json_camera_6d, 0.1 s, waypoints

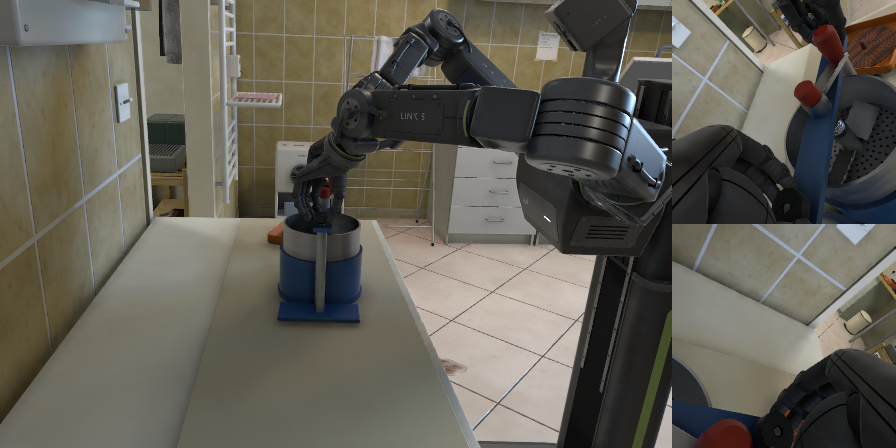R -25 -81 1089, -5 95 32, -89 -19 42, 21, tips 11 22 104, 18 56 106, 3 55 105, -11 50 102, -23 52 92. L -19 -15 900, -3 95 31, 70 24 -67, 21, tips 14 -24 104, 18 -57 105, 3 -58 105, -11 -53 102, -23 -55 92. Base. Camera 1275, 4 -95 -32
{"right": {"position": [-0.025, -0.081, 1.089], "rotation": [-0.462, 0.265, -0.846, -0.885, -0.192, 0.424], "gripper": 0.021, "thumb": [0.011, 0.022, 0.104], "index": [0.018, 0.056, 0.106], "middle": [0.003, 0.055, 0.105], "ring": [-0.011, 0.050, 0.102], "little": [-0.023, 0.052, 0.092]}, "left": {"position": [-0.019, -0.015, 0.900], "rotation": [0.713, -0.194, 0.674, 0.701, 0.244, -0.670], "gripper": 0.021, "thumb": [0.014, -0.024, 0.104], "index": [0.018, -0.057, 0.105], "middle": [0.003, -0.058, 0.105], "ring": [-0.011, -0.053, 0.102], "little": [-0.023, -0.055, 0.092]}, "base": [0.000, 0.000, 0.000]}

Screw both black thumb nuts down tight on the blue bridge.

{"right": {"position": [-0.025, -0.081, 1.087], "rotation": [-0.625, 0.220, -0.749, -0.778, -0.252, 0.575], "gripper": 0.025, "thumb": [0.011, 0.021, 0.103], "index": [0.018, 0.060, 0.106], "middle": [0.003, 0.058, 0.105], "ring": [-0.011, 0.053, 0.102], "little": [-0.023, 0.055, 0.092]}, "left": {"position": [-0.022, -0.016, 0.899], "rotation": [0.834, -0.142, 0.533, 0.550, 0.297, -0.781], "gripper": 0.025, "thumb": [0.014, -0.022, 0.104], "index": [0.017, -0.059, 0.105], "middle": [0.003, -0.061, 0.105], "ring": [-0.011, -0.056, 0.102], "little": [-0.023, -0.058, 0.092]}, "base": [0.000, 0.001, 0.001]}
